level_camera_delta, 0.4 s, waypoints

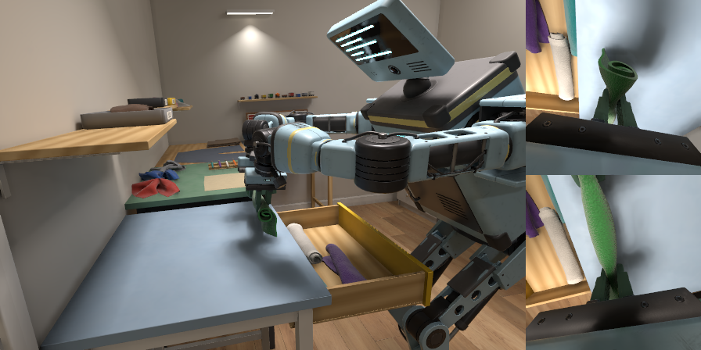R -44 315 975, -8 99 -9, -98 -9 -20, 13. L -19 316 841, -14 96 24, -98 -9 -19, 14. Base. Camera 1162, -1 25 97, 100 5 0

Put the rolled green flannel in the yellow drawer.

R499501500500500500497 L499501500500500500497 B452504500
